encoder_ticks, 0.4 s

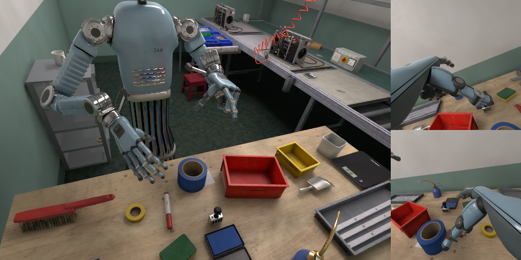R joints 13 40 -18 122 42 -49 61, 493 -65 1084, -4 74 -67, 100 5 0, 108, tips 17 26 128, 26 178 116, 6 196 114, -18 202 93, -42 177 76. L joints 20 30 -8 139 12 -80 45, 512 143 1202, 38 -27 -89, -93 -9 -37, 84, tips 68 -22 116, 27 -183 112, 6 -63 69, -9 -58 64, -21 -58 56. Torso joints 535. Camera 1003 -168 1596, -70 33 -63, 36 93 8
2195,2502,1838,3438,2520,1486,2741,108,17,26,128,26,178,116,6,196,114,-18,202,93,-42,177,76,2272,2392,1958,3634,2187,1137,2563,84,68,-22,116,27,-183,112,6,-63,69,-9,-58,64,-21,-58,56,535

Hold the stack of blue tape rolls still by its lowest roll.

2210,2449,1748,3387,2450,1526,2675,108,16,27,128,26,177,116,6,196,115,-18,202,94,-42,176,76,2202,2458,1940,3634,2302,1109,2490,84,68,-20,115,27,-183,112,6,-62,70,-10,-58,63,-20,-58,57,535
